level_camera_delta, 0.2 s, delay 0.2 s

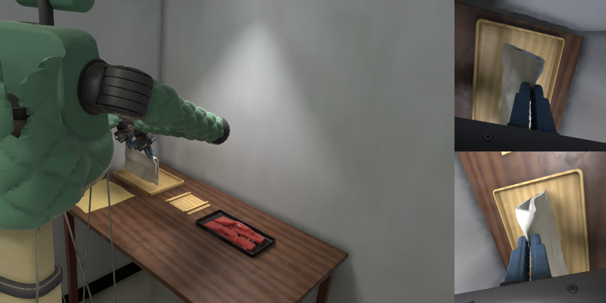R -325 759 1859, 28 91 31, -61 42 -68, 5. L -450 759 1970, 18 90 40, 64 -42 64, 5. Base. Camera 957, 3 35 94, 100 -9 0

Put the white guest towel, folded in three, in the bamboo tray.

R510509514500500500499 L511509514500500500497 B500500500
